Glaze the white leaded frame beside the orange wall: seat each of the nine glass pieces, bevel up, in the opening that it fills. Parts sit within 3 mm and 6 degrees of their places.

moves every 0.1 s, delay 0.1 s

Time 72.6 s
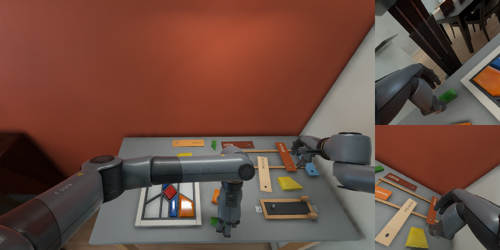C545 R601632342500600500524500597037t517520623i526573624m506573624r487540567e624534248 L526657299500600500509500600041t517482624i526424624m506424624r487460567e450593301

hold
L500508501t500496500i500503500m500503500
L501516501501501500500t500495500i500504500m500505500
L501518501t500495500i500504500
L500515500t500496500i500504500m500505500
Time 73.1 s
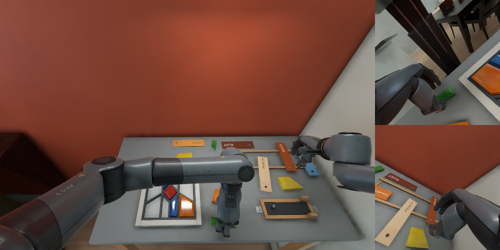C545 R601632342500600500524500597037t517520623i526573624m506573624r487540567e624534248 L527660300500600500510500600036t517479624i526427624m506427624r487460567e451594301

L500510500t500496500i500504500m500504500
L500505500t500496500i500504500m500505500
Lt500496500i500504500m500505500
Lt500496500i500504500m500504500
Lt500496500i500504500m500505500
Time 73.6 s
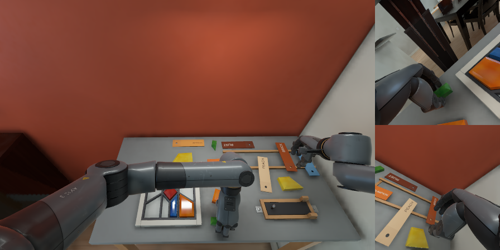C545 R601632342500600500524500597037t517520623i526573624m506573624r487540567e624534248 L527665300500600501510500599023t517473624i525433624m506434624r487460567e453595300

Lt500501500i500504500m500500501
Li500504500
Lt500494499i500501500m500503499r500500499
Lt501487497i500502499m500505498r500500497
Lt502482495i500504498m500507497
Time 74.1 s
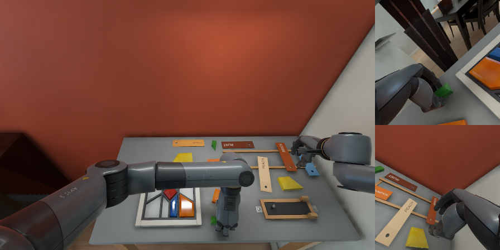C544 R601632342500600500524500597037t517520623i526573624m506573624r487540567e624534248 L527665300500600501510499599020t517473624i525437625m506436625r487460567e453595300

Lt501485496i500506498r500500497
Li499508498m500508497r500500497
L500499499r500500497
L500493500r500500497
L499487500
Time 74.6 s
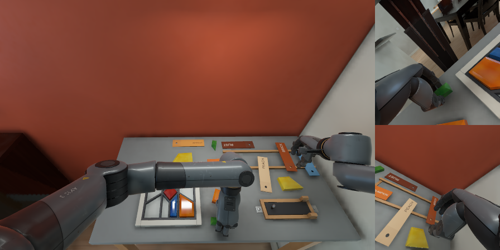C545 R601632342500600500524500597037t517520623i526573624m506573624r487540567e624534248 L527665300500600501510499599018t517470623i525436624m506436625r487460562e453595300

L495480501499496500500r500499497
L490476503499490500500
L482476504498483500500
L476479506497478499500r500499498
L472484507496473499500e451500493
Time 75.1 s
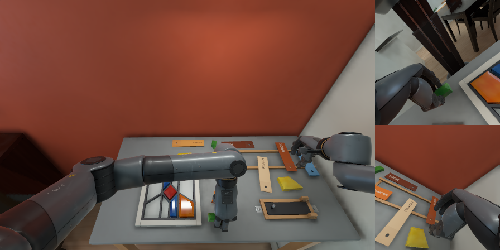C545 R601632342500600500524500597037t517520623i526573624m506573624r487540567e624534248 L522654301500600499496501600018t517470623i525436625m506436625r487459558e443594301

L470489508496471499500
L469495508497471499500
L469499508497471499500
L469500508497470498500
L469500508497470498500
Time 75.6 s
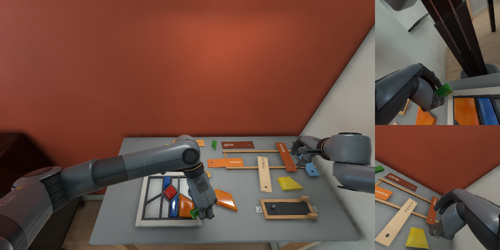C545 R601632342500600500524500597037t517520623i526573624m506573624r487540567e624534248 L507649305504600495446507584018t517470623i525436625m506436625r487458556e416595293

L469501507497471498500
L469501507498471497500
L469503507498471497500
L470506506498471497500
L471511506499472497500
